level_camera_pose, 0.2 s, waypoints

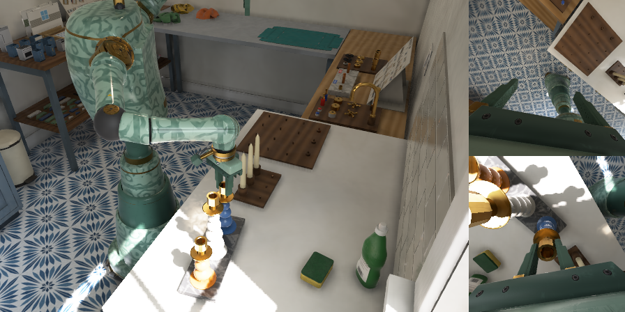R -26 757 885, 0 100 0, -64 0 77, 33. L 55 452 1710, 1 100 0, 2 0 -100, 110. Base. Camera 945, 0 59 81, 100 -1 0
R493689471500600500436500577033 L514613677501600500502500400110 B500500500

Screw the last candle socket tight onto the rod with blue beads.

R494689471499600500436500576046
